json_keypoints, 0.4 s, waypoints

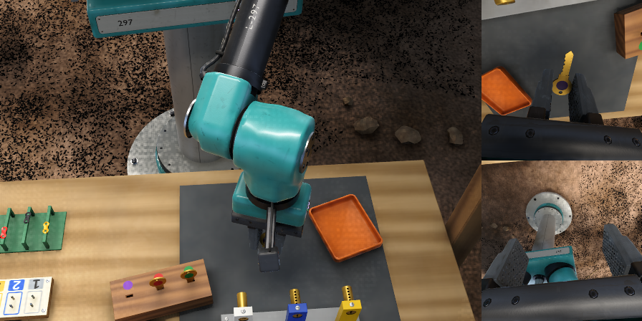R 504 -246 334, 0 0 -100, 0 -100 0, 94. L 786 21 87, 11 -4 -99, -42 -91 -1, 23. Camera 1164 -86 793, -59 10 -80, 17 98 0
{"right": {"points": [504.1, -246.4, 453.6, 504.1, -189.3, 333.7, 504.1, -303.3, 333.6]}, "left": {"points": [772.8, 25.5, 206.6, 776.6, 1.7, 87.1, 794.7, 40.4, 87.6]}}

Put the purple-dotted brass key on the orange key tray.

{"right": {"points": [504.2, -246.1, 453.6, 504.2, -189.1, 333.6, 504.2, -303.1, 333.6]}, "left": {"points": [752.9, 109.8, 190.0, 751.7, 98.2, 70.1, 767.2, 110.8, 70.4]}}
